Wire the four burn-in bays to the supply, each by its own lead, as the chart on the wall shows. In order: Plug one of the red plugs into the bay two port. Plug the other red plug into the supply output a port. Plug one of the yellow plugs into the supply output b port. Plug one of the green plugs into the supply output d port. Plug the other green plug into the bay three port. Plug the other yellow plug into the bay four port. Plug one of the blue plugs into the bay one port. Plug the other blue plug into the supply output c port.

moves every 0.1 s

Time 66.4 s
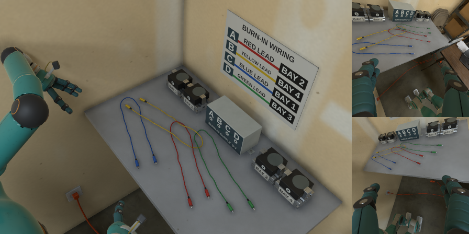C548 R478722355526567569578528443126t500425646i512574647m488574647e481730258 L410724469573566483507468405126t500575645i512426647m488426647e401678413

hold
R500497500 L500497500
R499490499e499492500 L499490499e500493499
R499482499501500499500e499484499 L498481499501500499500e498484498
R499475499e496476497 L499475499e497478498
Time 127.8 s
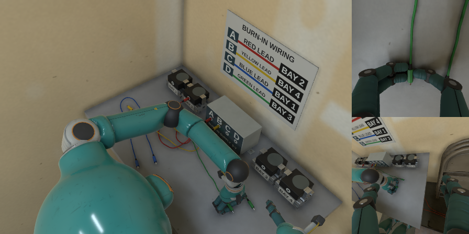C548 R576713350529567568576528441126t500425646i512574647m488574647e523682246 L547789400500600500590500543009t500514630i512488631m488487630e496726456

Lt500501500i500502500m500499500
Lt500496497i500503498m500503498
Lt500491494i500507496m500506496
Lt500487492i500510494m500510495
L500500500i500509495
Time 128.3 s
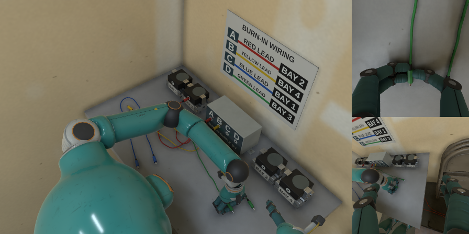C548 R576713350529567568576528441126t500425646i512574647m488574647e523683246 L547789400500600500590500543005t500512628i512490630m488489629e496726456

L500496500t500488493i500510495m500510496
L500490500
L500480500500497498500i500511495m500511495
L500472500499492496500t500488492e498484508
L499467503498486492500
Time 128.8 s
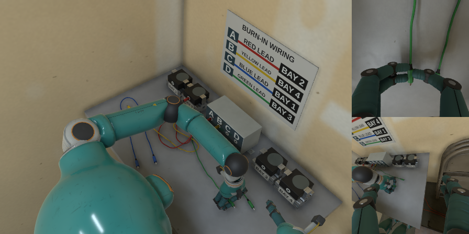C548 R576713350529567568576528441126t500425646i512574647m488574647e523683246 L547779400505600499586496550004t500511629i512491630m488490630e496722458

L499465506496481489500
L498466515495477487500
L497470524493475487500
L497479532491473489500
L497488538489472491500
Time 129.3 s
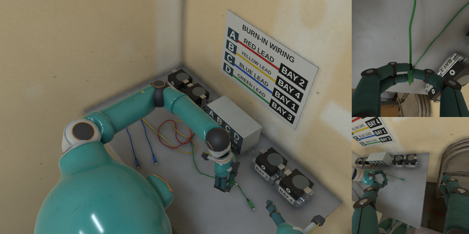C548 R576713350529567568576528441126t500425646i512574647m488574647e523683246 L546765410526596495557489581004t500511629i512491630m488490630e485718472

L497495541488472493500
L497499542487472496500
L497501542485471500500
L497501543484471504500
L498501543485472507500
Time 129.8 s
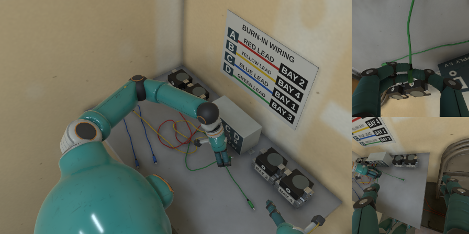C548 R576713350529567568576528441126t500425646i512574647m488574647e523683246 L545763436533593486501514599004t500511629i512491630m488490630e466723485

L499502543486473509500
L502508543487474512500
L505515541488476514500
L508522530490479513500
L511527517493484510500
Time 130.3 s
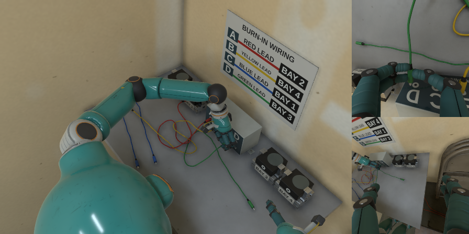C548 R576713350529567568576528441126t500425646i512574647m488574647e523683246 L547771455520595476454530584004t500511628i512491630m488490630e462725486

L510524506497491506500
L508518501
L504509500
L501503500500500499500
hold
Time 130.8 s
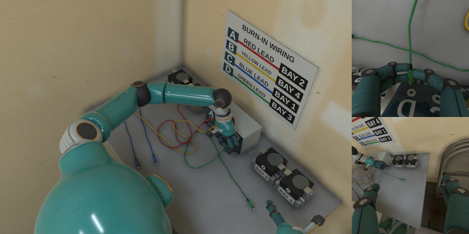C548 R576713350529567568576528441126t500425646i512574647m488574647e523683246 L550777456518595476449530580004t500511628i512491630m488490630e466729483

L500500500
hold
L502499502
L503498503499499501500
L504498504
L504498504499499501500
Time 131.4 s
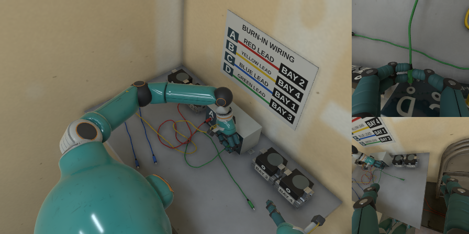C548 R576713350529567568576528441126t500425646i512574647m488574647e523683246 L551777457518595475448531580004t500511628i512491630m488490630e467728483

L504499504
L504499503
L504500503
L505500503
L505500504
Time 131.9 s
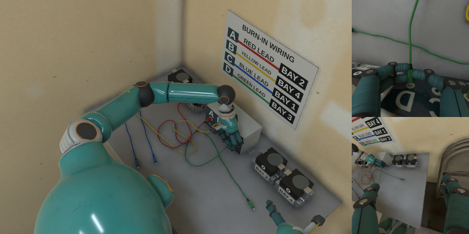C548 R576713350529567568576528441126t500425646i512574647m488574647e523683246 L553776459517595474447531579004t500511628i512491630m488490630e469728482

L505499505501500500500
L506499506
L507500507
L507500507
L508499508
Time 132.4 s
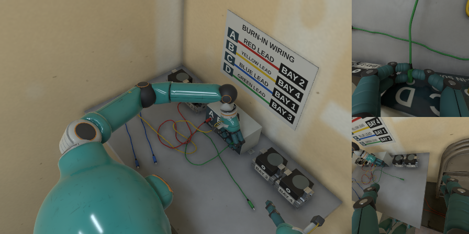C548 R576713350529567568576528441126t500425646i512574647m488574647e523683246 L555776460517595475448530580004t500511628i512491631m488490630e471727481

L507500508
L508500510
L510500511
L502502501500500500500
L501501501
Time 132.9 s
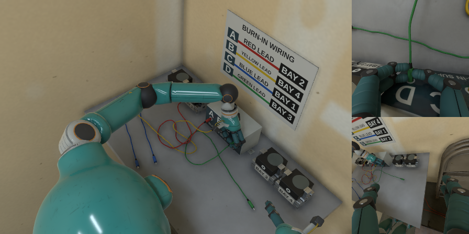C548 R575713349529567568576528441126t500425646i512574647m488574647e523683245 L555776460517595475448530580004t500511628i512491631m488490630e471727481

L502501502
L502501502500499500500
hold
hold
L501500501500499500500
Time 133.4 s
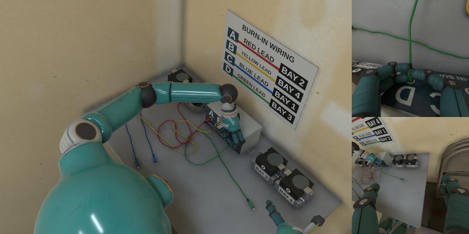C548 R576713350529567568576528441126t500425646i512574647m488574647e523683246 L555776460517595475448530580004t500511628i512491631m488490630e471727481

L500500500
L500501500
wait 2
Lt500489493i500510494m500510495
Lt500496497i500503497m500504498
Lt500503500i500496499m500497500
Lt500506501i500493500m500494500
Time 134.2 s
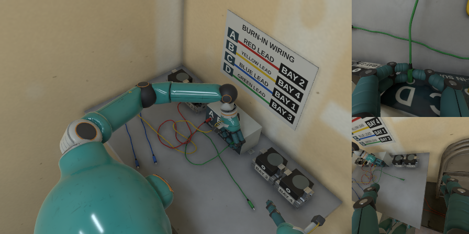C548 R576713350529567568576528441126t500425646i512574647m488574647e523683246 L555776460517595475447530579008t500513628i512489630m488488630e471728481

Lt500506501i500493500m500494500
Lt500506502i500494501m500495501
Lt500502501i500498501m500498501
hold
L498495500500501499500t500499500i500501500
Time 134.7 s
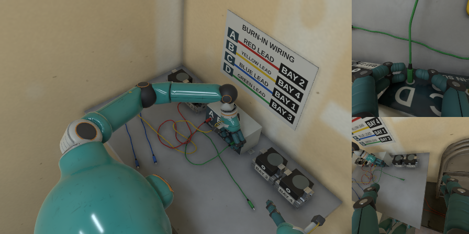C548 R576713350529567568576528441126t500425646i512574647m488574647e523683246 L555776460517595475447530579018t500518630i512483631m488483631e471728481

L495486501501503498500m500501500
L495480496504507495500
L498477486507513490500
L502481476510519486500
L505487469513522485500
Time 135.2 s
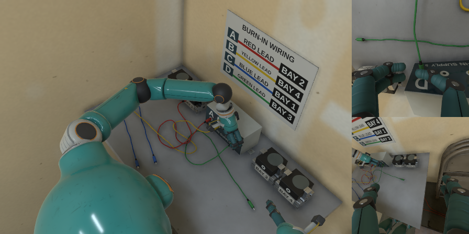C548 R576713350529567568576528441126t500425646i512574647m488574647e523683246 L554766453529594482472526592017t500518630i512484631m488484631e467725484

L508493464515525485500
L511496463516527487500
L511498464517528491500
L511498464517529495500
L512498464517529500500
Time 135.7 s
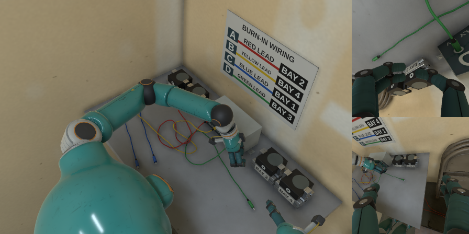C548 R576713350529567568576528441126t500425646i512574647m488574647e523683246 L560764434539592493526497597017t500518630i512484631m488484631e474723480

L512498465516529505500
L512499466514529508500
L511500467511528511500
L511503467509527514500
L512506467507525516500
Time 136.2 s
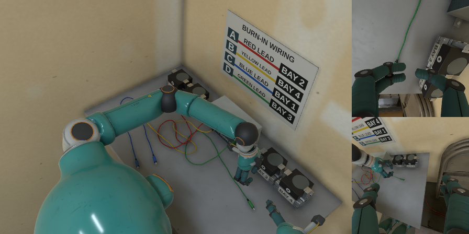C548 R576713350529567568576528441126t500425646i512574647m488574647e523682246 L566765415518598498573488567017t500518630i512484631m488484631e493715464

L511510469505523516500
L509513473503520514500
L506514479502515510500
L504512484501508505500
L503509490500503501500
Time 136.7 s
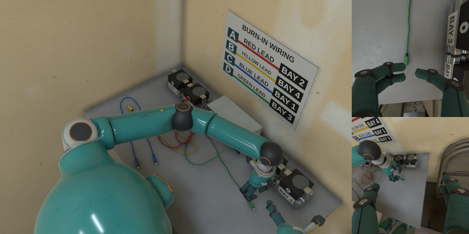C548 R576713350529567568576528441126t500425646i512574647m488574647e523682246 L569772403499600500590501544017t500518630i512484631m488484631e505715443

hold
hold
hold
L493517502500502500500t500504500i500496500m500496500
L488532503500504500500
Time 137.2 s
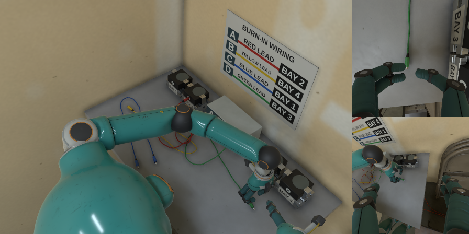C548 R576713350529567568576528441126t500425646i512574647m488574647e523682246 L567777403500600500591500542020t500519630i512482631m488483631e505717443

L491533502500503500500e495516509
L497524501e497509502
L499517500
L500512500
L500510500
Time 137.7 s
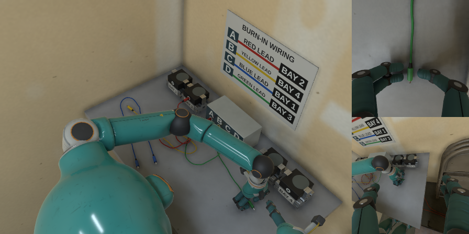C548 R576713350529567568576528441126t500425646i512574647m488574647e523682246 L566788403500600500591500541025t500522630i512480631m488480631e503723444

L500506500
L500503500
hold
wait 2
Lt500494500i500505500m500505500
L500502500
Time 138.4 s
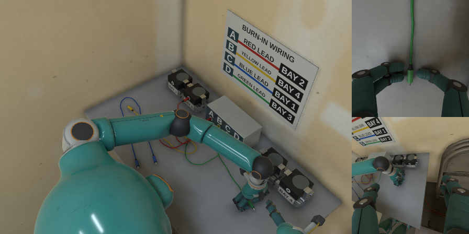C548 R576713350529567568576528441126t500425646i512574647m488574647e523682246 L566789403500600500591500541021t500519630i512481631m488482630e503724444

Li500505500
Lt500497500i500505500m500504500
Lt500498500i500505500m500504501
Lt500498500i500505500m500504501
Lt500497500i500505500m500504501
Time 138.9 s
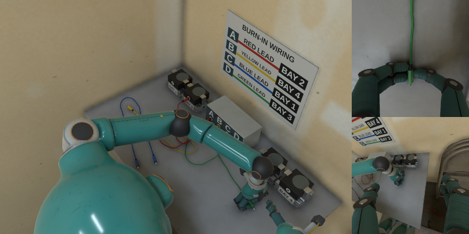C548 R576713350529567568576528441126t500425646i512574647m488574647e523682246 L566789403500600500591500541010t500515629i512489630m488488630e503724444

Lt500496500i500505500m500504500
Lt500501500i500502500m500500501
Lt500496497i500503498m500503498
Lt500491494i500507495m500507496
L501501500t500487491i500510493m500510494
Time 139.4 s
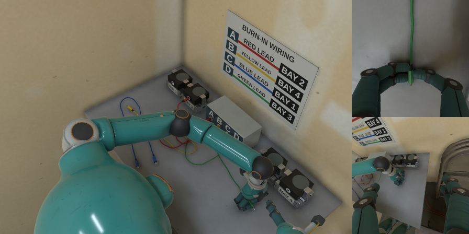C548 R576713350529567568576528441126t500425646i512574647m488574647e523682246 L566789403500600500591500541006t500513628i512491630m488489629e503724444

L501496500t500488493i500509495
L500490500t500488493i500510495m500511495
L500482500499495499500
L500476500497489498500i500511495
L500472501495482497500t500488493
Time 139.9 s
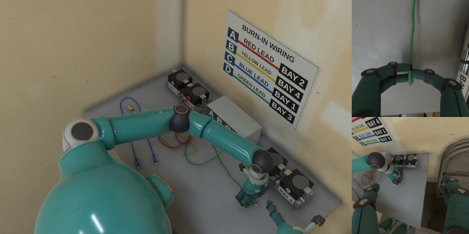C548 R576713350529567568576528441126t500425646i512574647m488574647e523683246 L566781403502600497586500551004t500512628i512491630m488490630e503721446

L499472503493476496500
L499472506491471496500
L499474509490468497500
L499477514489467498500e486497524
L498481518488467499500e484499526
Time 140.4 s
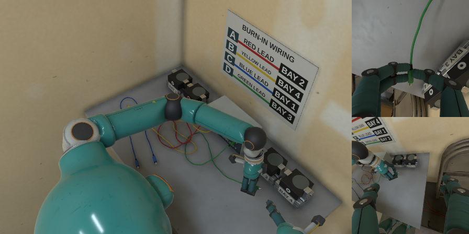C548 R576713350529567568576528441126t500425646i512574647m488574647e523683246 L566766408513598484545509589004t500512628i512492630m488490630e497719458

L498487522487468500500e481504525
L498493525486468501500
L499498527486468502500
L500505527485469503500
L504511525485470503500
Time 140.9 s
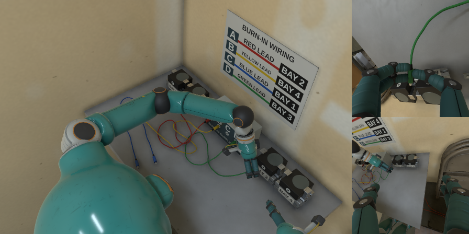C548 R576713350529567568576528441126t500425646i512574647m488574647e523682246 L566764420522593470493532594004t500512628i512492630m488490630e486724470

L508518521485471504500
L511522513486475505500
L512524505488480504500
L511521499493488502500
L508516497
